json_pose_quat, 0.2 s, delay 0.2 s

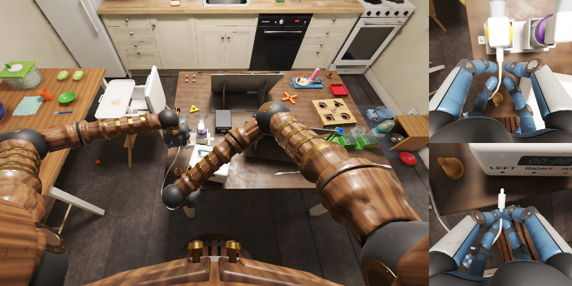R 392 119 46, 35 -7 -94, -79 -57 -25, 0, tips 0 -8 180, 13 2 177, 2 11 180, -10 2 181. L 645 181 122, 30 1 -95, 64 -74 20, 26, tips 0 23 179, 23 0 178, 0 -23 179, -23 0 178. Base. Head 0 57. Camera 108 3 939, 54 0 -84, 0 -100 0
{"right": {"position": [0.392, 0.119, 0.046], "rotation": [0.050, -0.868, 0.463, -0.173], "gripper": 0.000, "thumb": [0.000, -0.008, 0.180], "index": [0.013, 0.002, 0.177], "middle": [0.002, 0.011, 0.180], "ring": [-0.010, 0.002, 0.181]}, "left": {"position": [0.645, 0.181, 0.122], "rotation": [0.052, 0.922, 0.357, 0.142], "gripper": 0.026, "thumb": [0.000, 0.023, 0.179], "index": [0.023, 0.000, 0.178], "middle": [0.000, -0.023, 0.179], "ring": [-0.023, 0.000, 0.178]}, "base": [0.000, 0.000, 0.000], "head": [0.001, 0.999]}

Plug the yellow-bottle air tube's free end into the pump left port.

{"right": {"thumb": [0.000, 0.005, 0.172], "index": [0.001, 0.000, 0.170], "middle": [0.000, -0.010, 0.168], "ring": [0.012, 0.000, 0.167]}, "left": {"position": [0.633, 0.178, 0.142], "rotation": [0.055, 0.924, 0.353, 0.134], "index": [0.023, 0.000, 0.179]}, "head": [-0.002, 0.999]}
